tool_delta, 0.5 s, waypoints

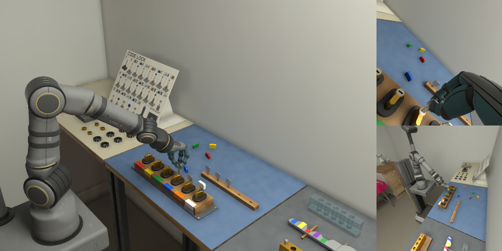R -28 717 1075, 9 99 7, 80 -11 59, 0, tips 13 32 104, 17 42 105, 4 44 105. Base. Camera 823, 0 47 88, 100 -1 0

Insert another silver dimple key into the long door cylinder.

R500499512500500499500t501508497i500493498m499498499 B500500500
